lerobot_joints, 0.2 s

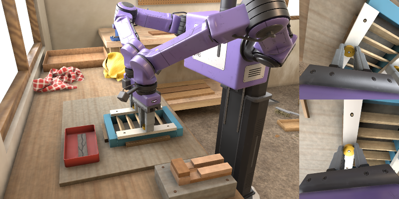R joints 106 21 70 102 -52 -88 99, 447 -20 872, 0 0 -100, -5 100 0, 27. L joints 126 29 45 106 -44 -71 -100, 480 133 872, 0 0 -100, 5 -100 0, 27. Torso joints 685. Base. Camera 813 788 1309, -42 -80 -42, -88 47 -1
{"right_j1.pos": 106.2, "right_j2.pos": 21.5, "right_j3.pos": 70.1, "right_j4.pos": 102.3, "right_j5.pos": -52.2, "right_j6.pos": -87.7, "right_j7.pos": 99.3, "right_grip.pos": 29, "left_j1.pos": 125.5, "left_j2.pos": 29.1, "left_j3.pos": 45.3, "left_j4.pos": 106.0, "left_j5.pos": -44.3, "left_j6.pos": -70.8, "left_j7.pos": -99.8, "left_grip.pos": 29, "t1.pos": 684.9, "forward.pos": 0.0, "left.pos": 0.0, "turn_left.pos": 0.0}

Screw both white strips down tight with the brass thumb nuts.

{"right_j1.pos": 111.7, "right_j2.pos": 19.2, "right_j3.pos": 64.3, "right_j4.pos": 102.7, "right_j5.pos": -49.5, "right_j6.pos": -81.4, "right_j7.pos": 131.1, "right_grip.pos": 21, "left_j1.pos": 120.5, "left_j2.pos": 33.2, "left_j3.pos": 51.5, "left_j4.pos": 106.6, "left_j5.pos": -48.3, "left_j6.pos": -76.3, "left_j7.pos": -130.3, "left_grip.pos": 21, "t1.pos": 685.6, "forward.pos": 0.0, "left.pos": 0.0, "turn_left.pos": 0.0}
